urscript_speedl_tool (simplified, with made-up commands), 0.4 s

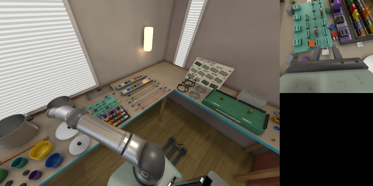R -480 716 463, 56 75 36, 56 -1 -83, 39. Base. Camera 773, 0 68 73, 100 0 0

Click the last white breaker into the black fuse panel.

speedl(in_tool([-0.027, -0.012, -0.009, 0.00, 0.08, 0.01]), a=5)
rq_move(164)
set_base([0.000, 0.000, 0.000])
